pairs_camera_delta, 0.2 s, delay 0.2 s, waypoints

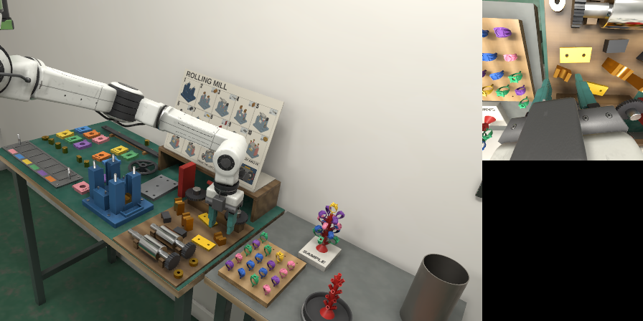R -57 188 1095, -12 88 46, -90 -29 32, 48. Base. Camera 741, 12 -88 -46

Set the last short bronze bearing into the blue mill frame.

position x=+1 y=-8 z=-3 rotation rx=+4.0 ry=-29.4 rz=-15.2 grip=-13 | base forward=+0 left=+0 turn_left=+0.0
